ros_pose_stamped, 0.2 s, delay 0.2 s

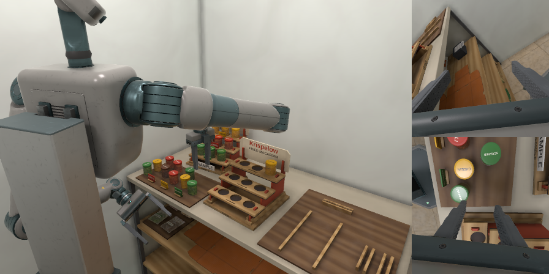R 497 -160 1026, 0 0 -100, 87 -49 0, 58. L 209 -79 869, -15 -88 -44, -78 38 -50, 128. Base. Camera -537 -611 1629, 85 35 -38, 37 -93 -2
right_pose: {position: {x: 0.4974, y: -0.1601, z: 1.0261}, orientation: {x: 0.863, y: 0.505, z: -0.002, w: 0.001}}
right_gripper: {position: 0.0577}
left_pose: {position: {x: 0.2091, y: -0.0794, z: 0.8689}, orientation: {x: 0.334, y: -0.780, z: 0.444, w: 0.287}}
left_gripper: {position: 0.1280}
base: {forward: 0.0000, left: 0.0000, turn_left: 0.000}

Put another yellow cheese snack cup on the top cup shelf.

right_pose: {position: {x: 0.4884, y: -0.0836, z: 0.9974}, orientation: {x: 0.927, y: 0.376, z: 0.001, w: -0.001}}
left_pose: {position: {x: 0.2093, y: -0.0789, z: 0.8689}, orientation: {x: 0.334, y: -0.780, z: 0.445, w: 0.288}}
base: {forward: 0.0001, left: 0.0001, turn_left: 0.000}
